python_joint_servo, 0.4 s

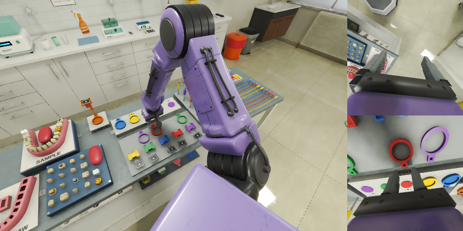R joints 139 17 -12 112 -22 -12 27, 488 -387 48, 24 -9 -97, 35 94 0, 34. L joints 161 -17 -50 107 52 -89 -29, 380 448 343, 0 0 -100, 0 100 0, 94. Torso joints 826. Base. Head -53 48. Camera 98 -62 650, 40 -53 -75, -80 -61 0
right.servo_j([2.424, 0.291, -0.202, 1.950, -0.383, -0.217, 0.477])
right.gripper.move(0.034)
left.servo_j([2.815, -0.289, -0.877, 1.870, 0.906, -1.551, -0.502])
left.gripper.move(0.094)
torso.move(0.826)
base.move(0.000, 0.000, 0.000)
head.move(-0.920, 0.845)

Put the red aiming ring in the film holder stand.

right.servo_j([2.327, 0.285, -0.190, 1.914, -0.392, -0.150, 0.469])
